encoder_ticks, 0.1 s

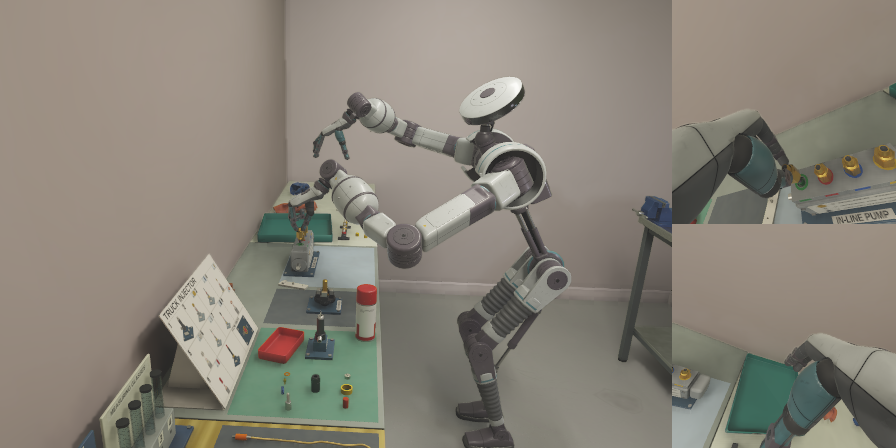R joints 122 53 -70 110 65 -97 63, 744 -250 407, 0 0 -100, 97 -23 0, 119, tips 21 -14 152, 30 130 154, 6 130 155. L joints 88 30 -51 100 29 -97 59, 838 123 190, 4 2 -100, -97 -24 -5, 0, tips 21 -46 152, 24 -74 154, 9 -56 78. Torso joints 437. Base. Camera 589 2071 834, 5 -95 -31, -100 -6 2
3433,2655,1250,3295,2792,948,2769,119,21,-14,152,30,130,154,6,130,155,3044,2395,1464,3186,2382,945,2720,0,21,-46,152,24,-74,154,9,-56,78,437,0,0,2048

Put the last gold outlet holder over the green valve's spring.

3433,2655,1250,3295,2792,948,2769,119,21,-14,152,30,130,154,6,130,155,3039,2395,1463,3187,2379,948,2722,0,23,-61,148,26,-59,149,9,-56,78,437,0,0,2048
